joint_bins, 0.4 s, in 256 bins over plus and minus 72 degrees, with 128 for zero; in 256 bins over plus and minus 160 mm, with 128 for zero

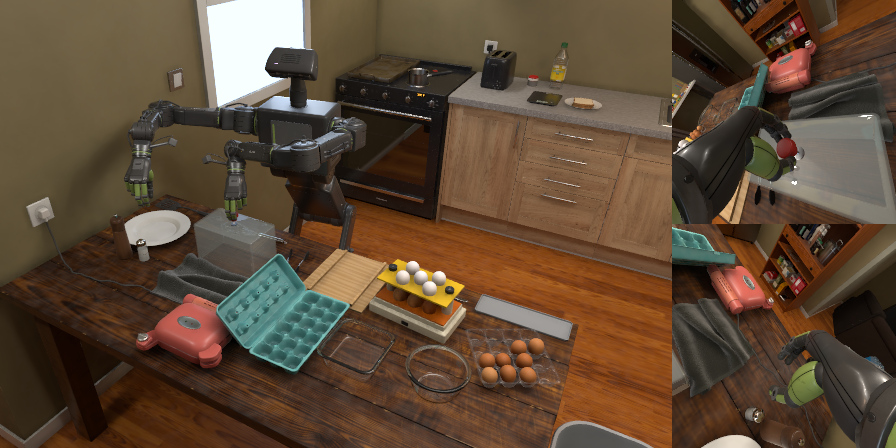R joints 105 71 -96 99 89 -61 12, 522 -350 1053, 0 0 -100, 95 30 0, 42, tips 15 18 125, 24 75 126, 7 75 126, -10 41 66, -22 40 59. L joints 96 -8 -97 99 65 -104 126, 395 -107 972, 0 0 -100, -93 -36 0, 26, tips 14 -27 124, 23 -67 125, 6 -68 125, -10 -43 56, -22 -41 51. Torso joints 422. Base. Camera 1808 750 1910, -81 -27 -52, -32 95 1

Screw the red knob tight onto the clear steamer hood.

128 128 128 128 128 128 128 112 128 128 128 128 128 128 128 128 128 128 128 128 128 128 128 128 128 128 128 128 128 128 30 128 128 128 128 128 128 128 128 128 128 128 128 128 128 128 128 128 128 128
